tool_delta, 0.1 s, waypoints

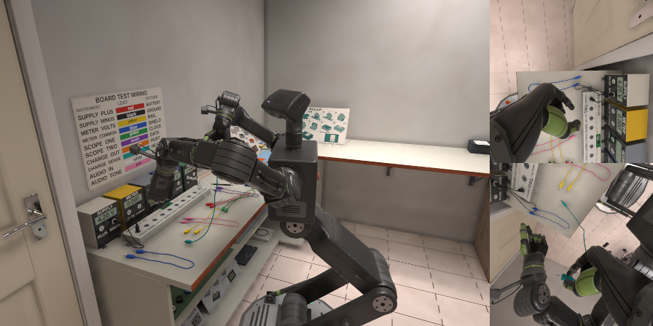R -146 279 963, -48 17 -86, 18 98 9, 0, tips 15 35 125, 16 58 126, 7 44 64, -11 43 57, -22 42 51. L -325 430 972, -37 53 76, 13 -78 61, 12, tips 15 -28 124, 15 -66 125, 6 -43 74, -10 -40 66, -22 -39 60. Base. Camera 665, -1 32 95, 100 2 0

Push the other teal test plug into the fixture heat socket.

R460556506497486501499t501511497i501490497m500500500r500500500l501499500 L500500500500500500501t500500500i500500500m500500500r500500500l500500499 B500499500
